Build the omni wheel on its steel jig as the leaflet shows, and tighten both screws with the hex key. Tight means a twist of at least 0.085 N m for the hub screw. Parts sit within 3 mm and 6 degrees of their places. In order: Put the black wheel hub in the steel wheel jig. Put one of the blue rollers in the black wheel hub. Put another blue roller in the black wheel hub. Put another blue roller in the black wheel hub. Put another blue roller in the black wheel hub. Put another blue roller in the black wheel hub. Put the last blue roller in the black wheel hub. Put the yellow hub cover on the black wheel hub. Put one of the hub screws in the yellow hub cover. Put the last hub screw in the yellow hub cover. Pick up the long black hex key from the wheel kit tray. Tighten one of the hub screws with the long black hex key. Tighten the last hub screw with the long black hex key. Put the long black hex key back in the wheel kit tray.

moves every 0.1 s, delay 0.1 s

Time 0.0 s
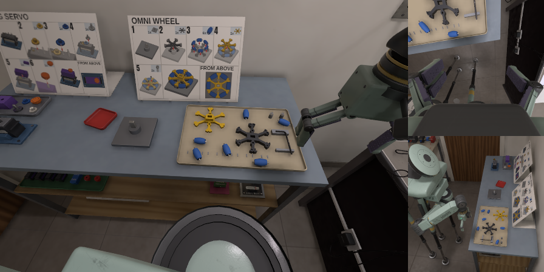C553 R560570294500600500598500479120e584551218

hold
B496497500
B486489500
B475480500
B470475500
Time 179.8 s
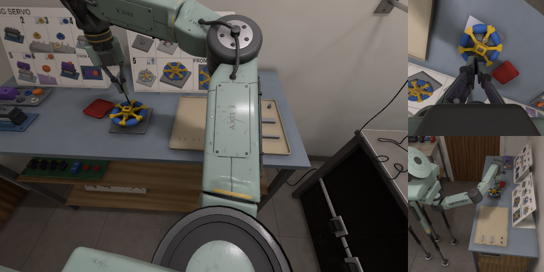C553 R429589363500600500404500472003e509541324

R498500500500536500500e498503501
R498500500500551500500e499503501
R497501501500560500500
R497501501500559500500e497501501
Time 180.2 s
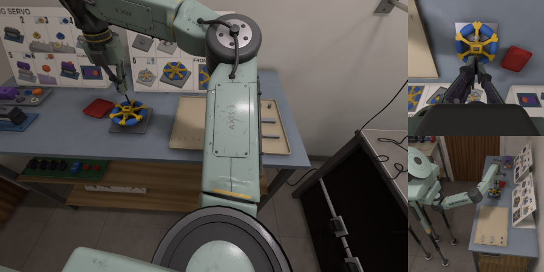C553 R428588363500600500404500527003e508540324

R498501501501544500500
R499500501500530500500e499503501
R500500501500522500500
R500500501500520500500
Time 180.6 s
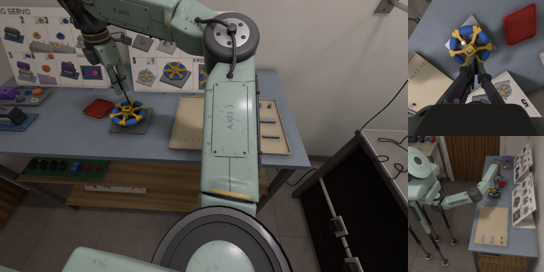C553 R428588363500600500437500577003e508540324

R500500501500520500500
R499500501500519500500
R499500501500512500500
hold
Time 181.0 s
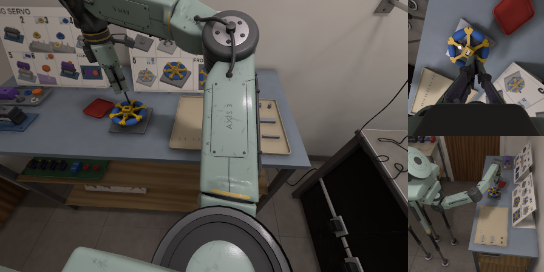C553 R427588363500600500457500590003e507539324

R500500500501501500500
hold
hold
R500497500500495500500
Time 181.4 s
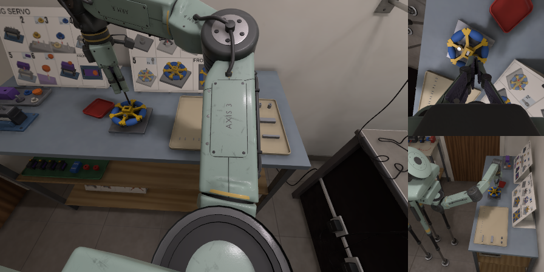C553 R427588363500600500459500591003e507539323

R500493500500487500500
R501493499500468500500
R502498498500451500500
R503501498500441500500
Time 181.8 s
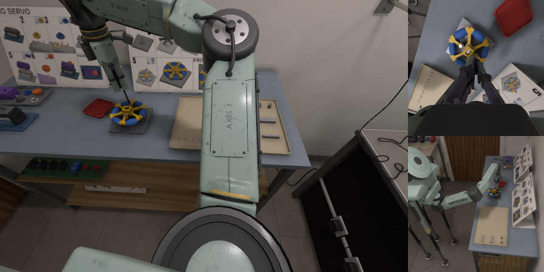C553 R428586363500600500432500574003e508540324

R503501499500439500500
R502500500500439499500
R502500500500440499500
R502500500500439500500
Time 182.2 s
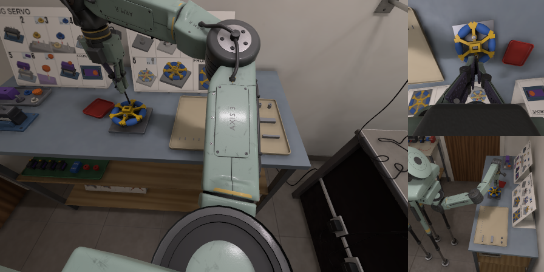C553 R429586363500600500401500485003e509545326

R503500501500439500500
R503501502500439500500
R502500502500439500500
R501500502500438500500
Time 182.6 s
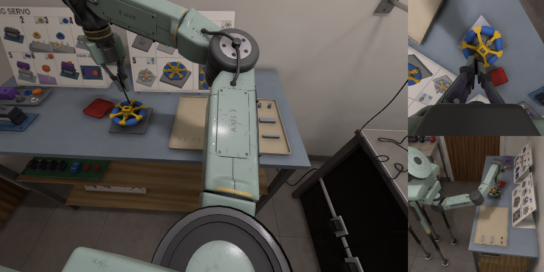C553 R430587363500600500448500414003e509549327

R500500503500439499500e499501500
R500501503500439499500
R500500503500438500500
R499500502500439500500
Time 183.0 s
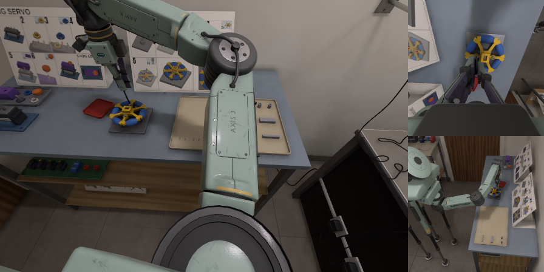C553 R430587364500600500522500402003e509551328

R498500502500439500500e497496499
R497500502500438500500
R498499501500439500500
R497501501500439500500
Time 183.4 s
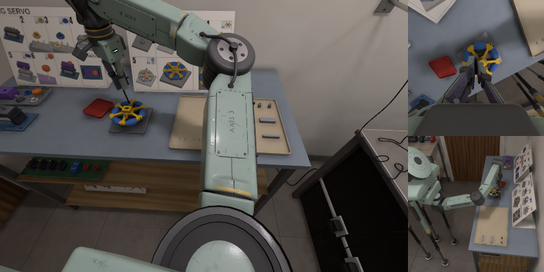C553 R429586365500600500589500455003e507551328

R497501501500440500500e497498500
R497500499500440499500e499491497
R498499499500439500500
R498500498500439500500
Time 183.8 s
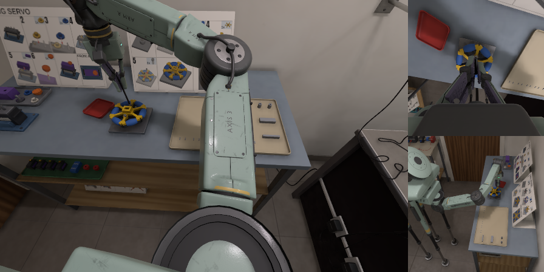C553 R428587365500600500592500539003e506550328

R499501499500443500500
R499500499500464500500
R499499499500486500500
hold
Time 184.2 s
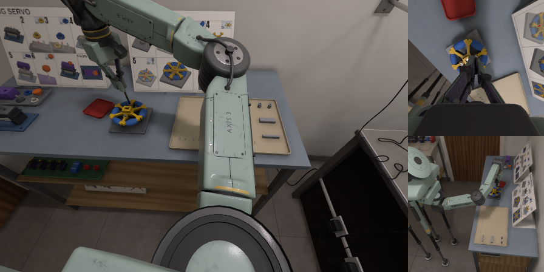C553 R427587365500600500549500587003e506552328

R500500500
hold
R500502500500501500500
R500504500500503500500
R500504500500504500500
